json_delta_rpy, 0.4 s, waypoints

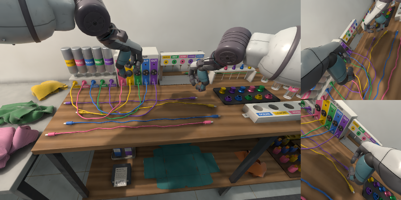R 783 -263 899, 4 -6 -100, 99 15 3, 5, tips 24 40 133, 27 77 135, 9 54 92. L 763 29 988, 5 4 -100, -80 60 -2, 5, tips 24 -40 133, 27 -76 135, 8 -54 93. Base. Head -5 38. Camera 262 -7 1248, 78 -6 -62, -8 -100 0

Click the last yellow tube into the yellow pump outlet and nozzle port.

{"right": {"position": {"x": -37.7, "y": -111.0, "z": -32.7}, "rotation": {"roll": 3.8, "pitch": 2.2, "yaw": -25.8}, "thumb": {"thumb_x": 0.1, "thumb_y": -0.6, "thumb_z": -0.1}, "index": {"index_x": 0.0, "index_y": 0.1, "index_z": 0.0}, "middle": {"middle_x": 0.0, "middle_y": -0.5, "middle_z": 0.3}}, "left": {"position": {"x": -42.9, "y": -88.6, "z": 0.0}, "rotation": {"roll": -2.3, "pitch": 2.7, "yaw": 16.8}, "thumb": {"thumb_x": 0.1, "thumb_y": 0.1, "thumb_z": 0.0}, "index": {"index_x": 0.0, "index_y": -0.1, "index_z": 0.0}, "middle": {"middle_x": -0.3, "middle_y": -0.1, "middle_z": -0.2}}, "base": {"forward": 0.1, "left": 0.0, "turn_left": 0.0}, "head": {"pan": 0.1, "tilt": 0.0}}
